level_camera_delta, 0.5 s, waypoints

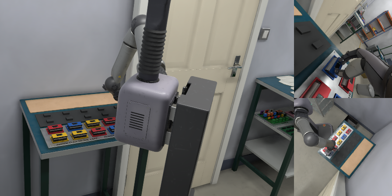R 1 731 1380, 0 100 1, 88 0 48, 22, tips 13 22 103, 20 58 105, 5 57 104, -9 34 54. Base. Camera 1626, 6 41 91, 99 -13 0

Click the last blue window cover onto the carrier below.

R500503500498500500499t500500501i500499500m500500500r500500500 B500500500
